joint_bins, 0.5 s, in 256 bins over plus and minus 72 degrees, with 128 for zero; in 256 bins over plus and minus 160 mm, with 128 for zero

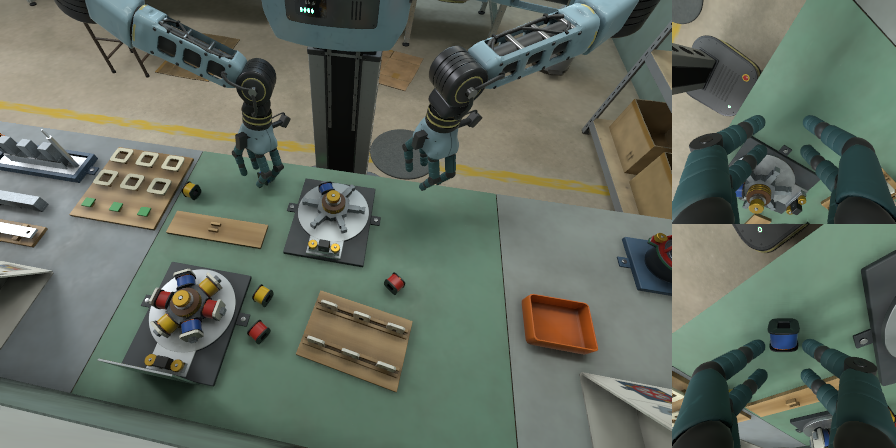R joints 100 35 -123 129 66 -72 38, 366 -129 45, 21 -12 -97, 49 87 0, 38, tips 18 -27 131, 19 27 131, -19 27 131, -19 -27 131. L joints 108 72 -117 133 87 -79 -84, 354 245 116, 0 0 -100, 82 58 0, 38, tips 19 27 131, 19 -27 131, -19 -27 131, -19 27 131. Torso joints 686. Base. Camera 839 146 647, -52 -9 -85, -19 98 0

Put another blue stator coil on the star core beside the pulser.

127 127 128 127 127 128 128 62 128 130 128 128 126 128 128 123 128 128 135 128 128 128 128 128 128 128 128 88 128 128 128 128 128 128 128 128 128 128 128 128 128 128 128 128
